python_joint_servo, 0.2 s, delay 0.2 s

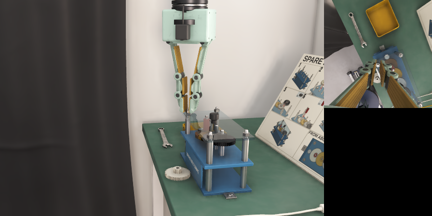R joints 40 48 85 0 46 -8, 709 -572 155, 1 0 -100, -54 -84 0, 12. Torso joints 202. Base. Camera -143 -348 370, 95 -17 -25, -18 -98 0
arm.servo_j([0.700, 0.836, 1.490, 0.001, 0.810, -0.134])
arm.gripper.move(0.012)
torso.move(0.202)
base.move(0.000, 0.000, 0.000)

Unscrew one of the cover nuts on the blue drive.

arm.servo_j([0.699, 0.837, 1.488, -0.001, 0.816, -0.821])
arm.gripper.move(0.000)
